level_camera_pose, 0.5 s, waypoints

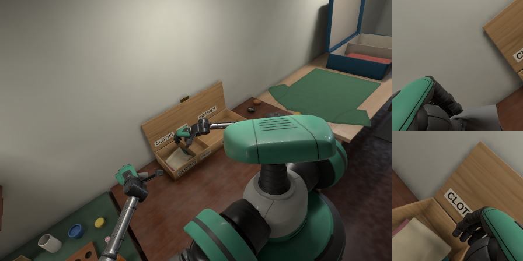R -195 763 781, -23 97 12, -84 -26 48, 39, tips 15 20 124, 21 74 125, 4 74 125, -13 74 122, -27 77 109. L -386 685 530, -27 89 38, 52 46 -72, 0, tips 14 -38 125, 18 -54 126, 3 -52 126, -12 -47 121, -27 -88 110. Base. Camera 1692, -10 65 75, 99 15 0
R451691445477597512416474548039t500500500i500500500m500500500r500500500l500500500 L404671382473589538552546428000t500500500i500500500m500500500r500500500l500500500 B500500500

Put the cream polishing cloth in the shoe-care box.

R454686447485598512423481561039i500501500m500501500r500501500l500501500 L404671383473589538552546428000t504475489i501516494m501506497r500500501l500499500
